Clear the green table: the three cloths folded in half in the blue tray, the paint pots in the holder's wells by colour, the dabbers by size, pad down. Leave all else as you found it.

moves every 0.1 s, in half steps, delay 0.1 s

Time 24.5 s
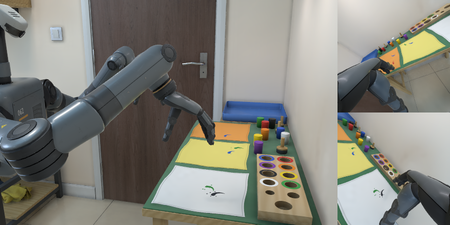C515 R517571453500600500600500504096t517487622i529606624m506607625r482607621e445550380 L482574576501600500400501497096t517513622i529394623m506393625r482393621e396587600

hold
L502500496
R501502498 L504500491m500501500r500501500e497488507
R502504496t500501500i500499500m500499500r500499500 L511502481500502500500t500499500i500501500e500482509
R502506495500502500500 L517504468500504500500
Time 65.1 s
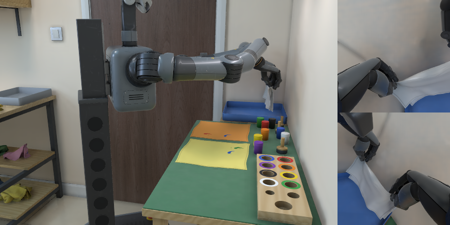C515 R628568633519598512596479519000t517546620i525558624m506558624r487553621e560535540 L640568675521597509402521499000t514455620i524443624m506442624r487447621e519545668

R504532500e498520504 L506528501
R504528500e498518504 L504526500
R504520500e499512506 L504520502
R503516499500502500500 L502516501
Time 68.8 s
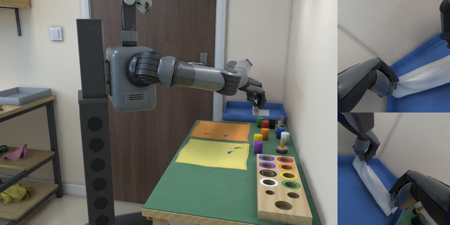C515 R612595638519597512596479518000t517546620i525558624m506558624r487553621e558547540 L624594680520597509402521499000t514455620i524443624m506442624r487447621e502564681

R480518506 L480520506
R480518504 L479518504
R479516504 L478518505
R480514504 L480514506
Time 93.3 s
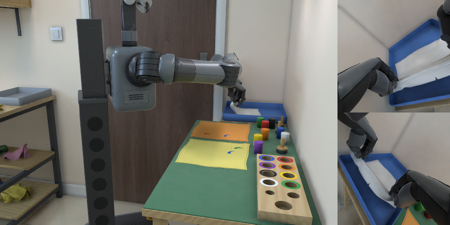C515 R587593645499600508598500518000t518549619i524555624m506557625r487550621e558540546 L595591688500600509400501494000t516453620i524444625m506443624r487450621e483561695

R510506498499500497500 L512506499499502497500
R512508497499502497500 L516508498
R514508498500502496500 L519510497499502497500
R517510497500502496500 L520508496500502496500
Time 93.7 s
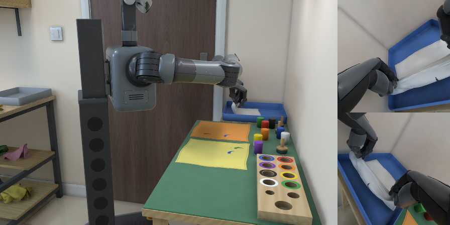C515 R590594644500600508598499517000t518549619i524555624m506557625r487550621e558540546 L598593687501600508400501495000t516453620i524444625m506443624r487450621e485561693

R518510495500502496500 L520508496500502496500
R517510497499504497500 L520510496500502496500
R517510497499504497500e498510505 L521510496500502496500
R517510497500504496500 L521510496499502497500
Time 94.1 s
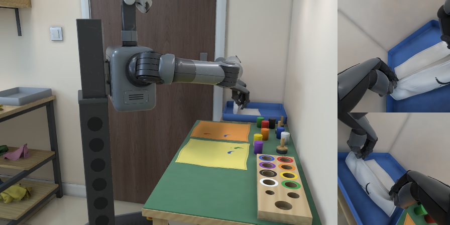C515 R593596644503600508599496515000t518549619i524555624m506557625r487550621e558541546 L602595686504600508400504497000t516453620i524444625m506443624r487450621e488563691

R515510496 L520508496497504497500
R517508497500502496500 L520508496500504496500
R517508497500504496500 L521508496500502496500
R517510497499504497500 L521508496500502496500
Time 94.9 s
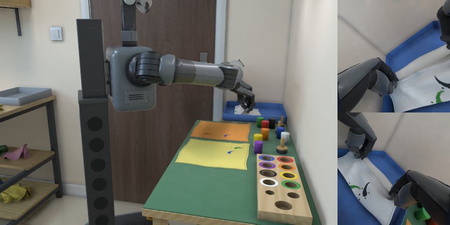C515 R601600642508599506599491510000t518549619i524555624m506557625r487550621e557543548 L612599685509599506400509501000t516453620i524444625m506443624r487450621e494564687

R517512497499504497500 L519512497499502497500
R516512498499504497500 L519512497499502497500
R514512498498504499500 L517512497498502499500
R512510497498504499500 L514510498498502499500
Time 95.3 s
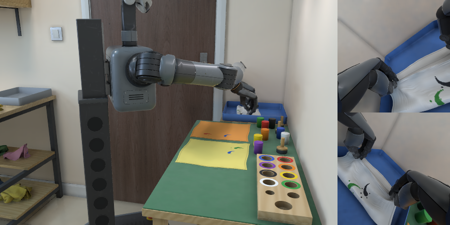C515 R605603642510599505599490507000t518549619i524554624m506557625r487550621e556544550 L616602684510599505401510503000t516453620i524444625m506443624r487450621e497564684

R511510496 L512510499
R508508497 L508508497
R505506498500502500500 L507506499
R503504499 L504504500498502499500
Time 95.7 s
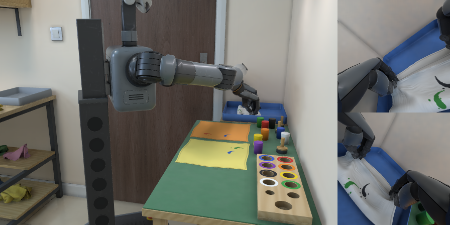C515 R607605641510599504599489506000t518549619i524555624m506557625r487550621e556544551 L618604683510599504401510503000t516453620i524444625m506443624r487450621e500564682

R503502499 L503502499
L502500501500500500500
hold
hold
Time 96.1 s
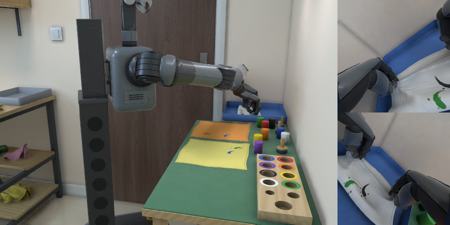C515 R608606641510599504599489505000t518549619i524555624m506557625r487550621e555545551 L619604683511599503401511504000t516453620i524444625m506443624r487450621e501564681

R503500499498500504500 L503502499500500504500
R507500499499500508500 L508502497499500506500
R510502498 L510500498500500504500
R508502497 L507500499
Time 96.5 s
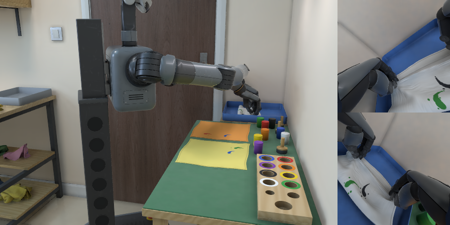C515 R609606641508600504600492505000t518549619i524554624m506557625r487550621e555544552 L620605683508600503400508504000t516453620i524444625m506443624r487450621e503563680

R505502498 L508500497
R505500498t504526485 L507500499
R505500498t503517491i499484493m500490496r500503500 L505500498t505480490i499518492m500509496r500498500
Rt501500500i500495498m500496498r499506500 L503500499t502497499i499507497m500503498r499494500
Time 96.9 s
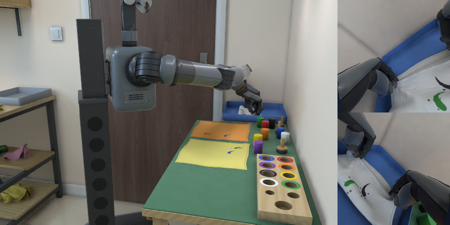C515 R610606640507600504600493505000t518549619i524555624m506557625r487550621e555545552 L622605683507600503400507504000t516453620i524444625m506443624r487450621e505562679

R502498501t499484504i501507500m500504500r499508500 L502498501t501514503i501495500m500495500r499489500
R502498501t499486504i500503500m500501499 L502498501t501512504i500498500m500498500r499493500
Rt499479504i501509500m500507499r499509500 Lt501519503i501493500m500493500r499492500
R501498498t500492501i500503500m500503500r500505500 L503500497t500507501i500497500m500497500r500497500
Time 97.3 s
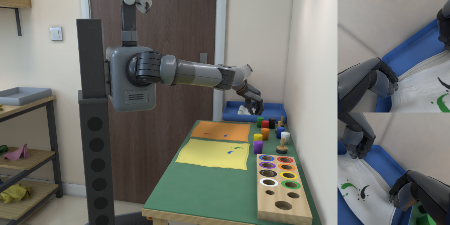C515 R611606640507600504600493505004t517538622i525559624m506559624r487557621e555545552 L622605683507600503400507504005t517462623i525441624m506441624r486441621e505562678

R503498499t500492500i501507500m500507500r499508500 Lt500508500i501493500m500493500r499493500
R503498499t500499500i500502501m500502501r500503500 L501498498t500501500i500498500m500498500r500498500
Rt500494500i501507500m500507500r499507500 L501498498t500506500i501493500m500494500r499493500
R501498498t500498500i500503500m500503500r500503500 L503498499t500502500i500498500m500498500r500498500
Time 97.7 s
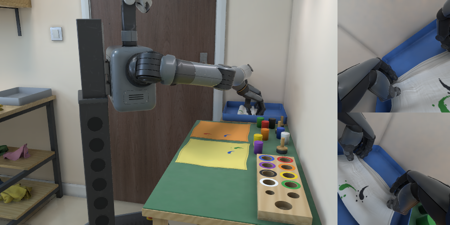C515 R611606640507600504600493505021t517528623i525565625m506565624r486565621e555544552 L623605682507600503400507504021t517472624i525435625m506435624r486435621e506562678

R503498499t500494500i501506500m500506500r499506500 L503498499t500506500i501493500m500494500r499493500
R503498499 L503498499
R500494500 L501494498m500496500
R498490499 L498490499i500499500r500499500
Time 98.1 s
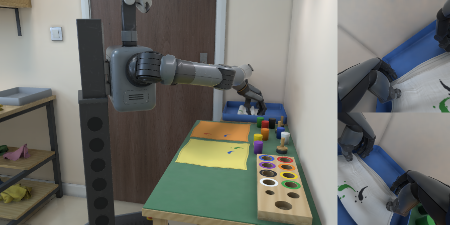C515 R612605640507600504600493505032t517523624i526571625m506571625r485571621e555544552 L624605682507600503400507504032t517477624i526429625m506429624r485428621e506561677

R499484497 L496484498
R499480497 L496480498
R498476499 L498474499
R496474498 L498472499
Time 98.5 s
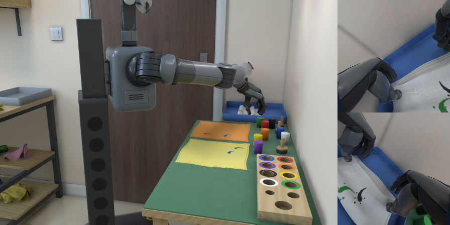C515 R612603640507600504600493505034t517521624i526572625m506572625r485572621e556543551 L623602682507600503400507504034t517478624i526428625m506428624r485427621e506561678

R496476498 L498474499
R498478499 L498480499
R499484497 L498486499
R499492497 L498492499
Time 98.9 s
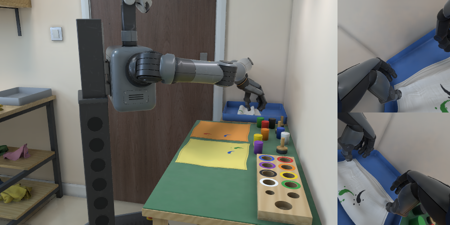C515 R611597640507600504600493505034t517521624i526572625m506572625r485572621e556540551 L623596682508600503400507504034t517478624i526428625m506428624r485427621e506559679

L498496499
hold
hold
R496494498 L497496497
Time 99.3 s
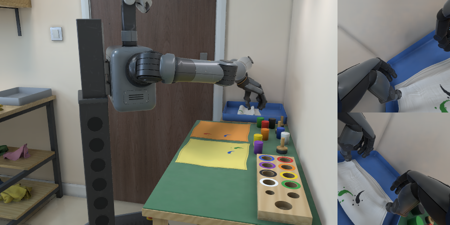C515 R611596639507600504600493505034t517521624i526572625m506572625r485572621e557540550 L622595682507600503400507504034t517478624i526428625m506428624r485427621e506559680

R492490494t500501500i500499500m500499500r500499500 L494490493i500501500m500501500r500501500
R488482488 L488482488
R481476483502498501500e509498471 L481474483t500499500i500502500m500502500r500502500
R476466476t500501500i500499500m500499500r500499500e510498463 L476466476502500501500t500495499m500501500
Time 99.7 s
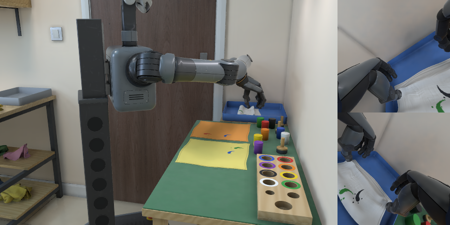C515 R609594638507600504600493505033t517522624i526571625m506571625r485572621e557539548 L621593680507600503400507504034t517478624i526428625m506428624r485428621e504559681

R469460471500498500500t500502500i500498500m500498500r500498500e511488457 L470460469t500498500i500502500m500502500r500502500
R461460461500498500500t500504499i500497499 L461460459502502501500t500495499i500502500m500501500e473496525
R450464449t500502500i500499500 L453464448500504500500t500500501i500501500m500501500
R446476439 L448476440499506502500t500497500i500502500
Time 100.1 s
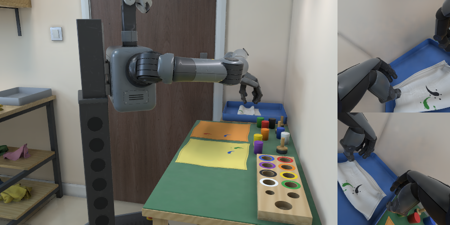C515 R601585630507600505600493507028t517525623i526569624m506570625r485570621e560537538 L613584672508600505400507505027t517474623i526431625m506430624r485430621e500559685

R444488433499504502500 L447488432499506502500t500502500i500499500
R445498432497506501500 L446498430499508502500i500499500
R445502432497508503500 L446502430497510503500t500502500i500499500
R443504431497508503500 L448502431497510503500
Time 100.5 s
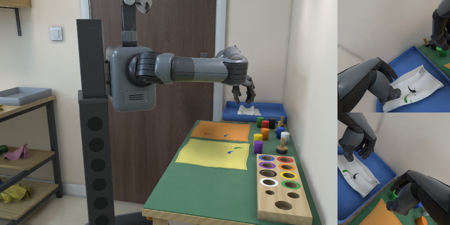C515 R589583616507600504600493504028t517525623i526570625m506569625r485570621e560535524 L601582658507600504401507510029t517475623i526431625m506430624r485430621e493561689

R443504431497506503500 L448504431497508501500
R446504430497506501500e490500445 L446504430497508501500
R446504430497508501500e487500450 L446504430497508503500t500499500
R443504431497508503500e488498449 L447504428497510503500m500501500
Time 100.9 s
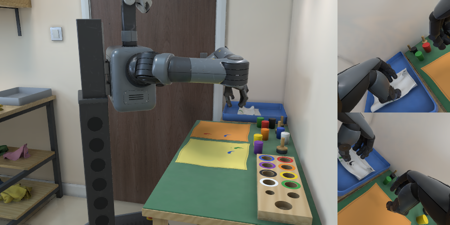C515 R577584601507600503600493499028t517525623i526569625m506569625r485570621e559534512 L589583642507600501402506516029t517476623i526430625m506430624r485430621e488565690

R445506432497506503500e484498451 L447506428498510504500e493510497
R449514433497506503500 L450512431499510502500
R452524437497506503500 L455520438497508501500
R459538449497506501500 L462538448498508504500
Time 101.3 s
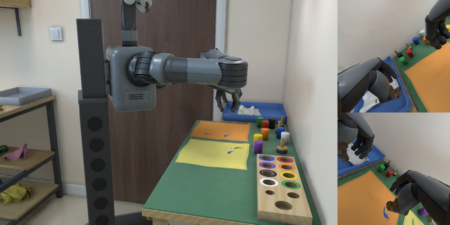C515 R566586586506600501600495494028t517525623i526569625m506569625r485570621e555533500 L578585627506600500403506523028t517475623i526430625m506431624r485430621e487568689

R471546461497506501500 L472548459499508502500
R482550472 L483552470499506502500
R489550480499502502500 L490550478499506502500
R491544485499502502500 L492544483
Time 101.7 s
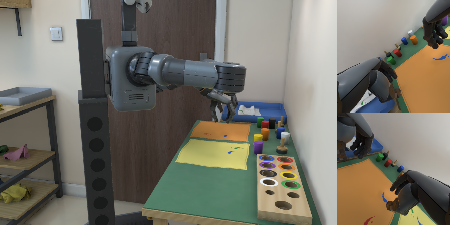C515 R560595579505600499599495491028t517525623i526569625m506569625r485570621e552536494 L573594620504600499404504528028t517475623i526430625m506431624r485430621e484573687

R494538489 L492538488500504500500
R495530491500502500500 L493530490500504500500
R495522491 L495524491
R496516494 L498516495
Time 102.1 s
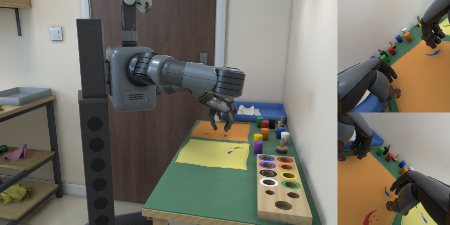C515 R558604576504600499599496490028t517525623i526569625m506569625r485570621e551540493 L571603616504600499405504531028t517475623i526430625m506431624r485430621e482577685

R499510497 L499510497
R500504500
hold
hold
R498502499501502503500 L500502500
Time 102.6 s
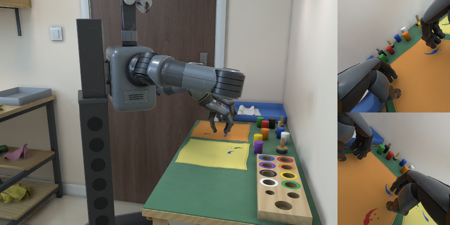C515 R558605575504600499599496489028t517525623i526569625m506569625r485570621e550540492 L571605616504600499405504531028t517475623i526430625m506431624r485430621e481578685

R500504500 L500504500502502501500
R500508500500500500500 L500508500
R499510502i500499500 L500510500499500502500r500501500
R499512502 L499510502i500501500
